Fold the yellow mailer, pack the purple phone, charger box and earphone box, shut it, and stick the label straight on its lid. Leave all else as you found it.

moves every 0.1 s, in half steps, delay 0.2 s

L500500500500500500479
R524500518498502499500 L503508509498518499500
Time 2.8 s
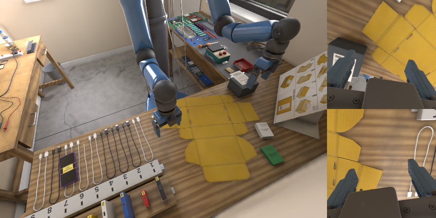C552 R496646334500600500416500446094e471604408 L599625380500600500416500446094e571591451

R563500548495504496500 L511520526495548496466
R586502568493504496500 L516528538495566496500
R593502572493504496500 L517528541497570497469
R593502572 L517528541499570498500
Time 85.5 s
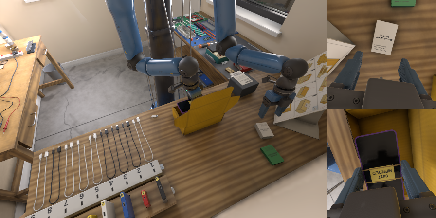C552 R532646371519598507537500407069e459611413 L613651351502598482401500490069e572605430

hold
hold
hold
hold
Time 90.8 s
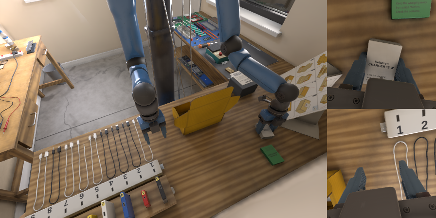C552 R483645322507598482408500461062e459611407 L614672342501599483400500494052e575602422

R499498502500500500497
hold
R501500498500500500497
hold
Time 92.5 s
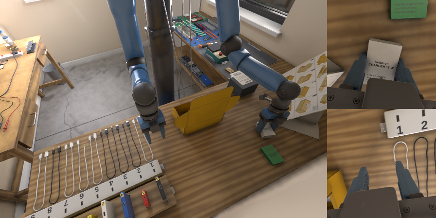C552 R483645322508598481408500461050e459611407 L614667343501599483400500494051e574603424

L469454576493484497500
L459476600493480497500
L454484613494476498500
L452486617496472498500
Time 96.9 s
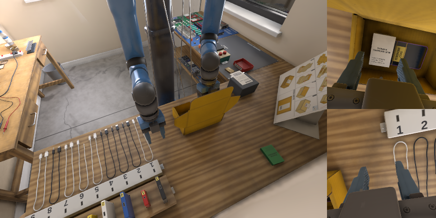C552 R483645322508598481408500461050e459611407 L548649373507598483408499460063e556611459

L617496548496472498500
L620498549494470498500
L618500549494470498505
R498500499 L614498544492476494500
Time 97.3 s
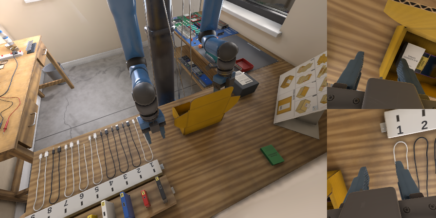C552 R483645322508598481408500461050e459611407 L572647383510598482418498443063e554610470

L605498530489484491500
L584500473487502490500
L562502411490518489500
L553500381491520490500
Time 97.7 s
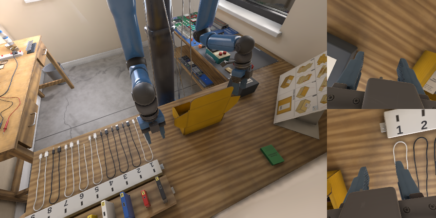C552 R483645322508598481408500461050e459611407 L593647386516596475424496435068e549610470

L548500377492518492500
L547500381496518494500
L543500384498518495500
L532502381499522497503
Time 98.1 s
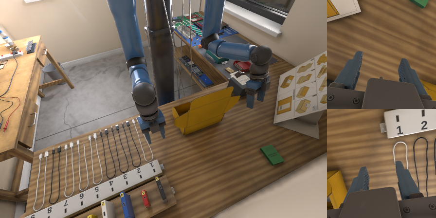C552 R483645322508598481408500461050e459611407 L604648360517593468415497447068e560611449

L518508377503526499504
L501516376509528499500
L489520384511526500500
L490512428506516501500
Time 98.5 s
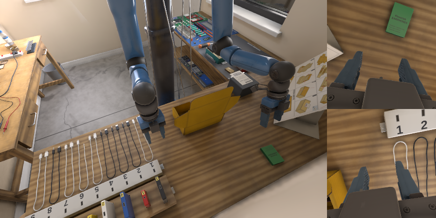C552 R483645322508598481408500461050e459611407 L609650333512594469407500464072e570604425

L494502478502506501500
L497498501
hold
hold
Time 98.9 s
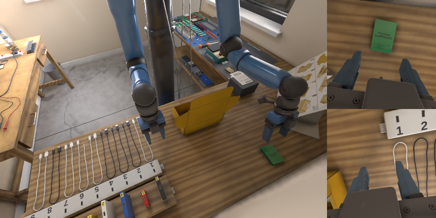C552 R483646322508598481408500461050e459611407 L607651324509595471404500471072e572599415

hold
hold
hold
L504522486
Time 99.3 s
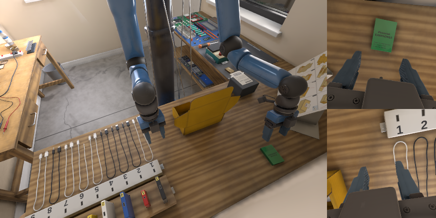C552 R483645322508598481408500461050e459611407 L607651324509595471404500471072e572599416

L509544473
L512558466
L511564464
L508560471
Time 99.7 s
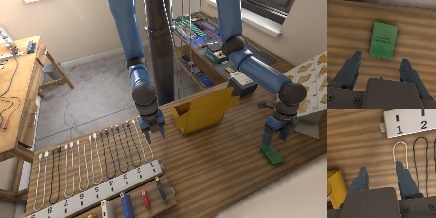C552 R483645322508598481408500461050e459611407 L609660319509595471404500471072e574596410

L506548481
L504534491
L502522496
L500510500
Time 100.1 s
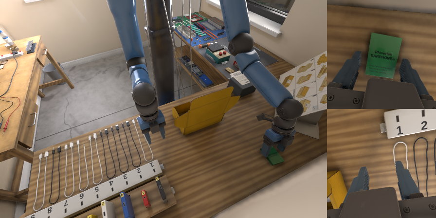C552 R483645322508598481408500461050e459611407 L611671314509595471404500471072e578589402

L500502500
hold
L500500500500500500497
hold
hold
